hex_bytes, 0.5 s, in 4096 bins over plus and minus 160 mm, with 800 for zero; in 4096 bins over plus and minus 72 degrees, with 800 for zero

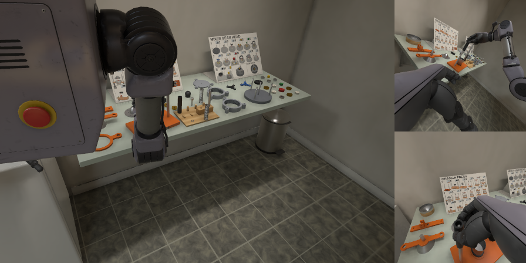R -243 440 949, -59 80 6, 8 -2 100, 15, tips 15 32 124, 22 61 125, 5 62 125, -12 42 56, -28 39 52. L -421 528 570, 89 44 -10, -8 -6 -100, 96, tips 15 12 123, 26 -105 124, 5 -106 125, -11 -40 66, -27 -37 60. Base. Camera 1479, 3 58 81, 100 -6 0

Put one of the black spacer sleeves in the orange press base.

4AB7DBC67800800800FF9800800800800800800800800800800800800800800800800800800800800800000800800800800800800800800800800800800800800800800800800
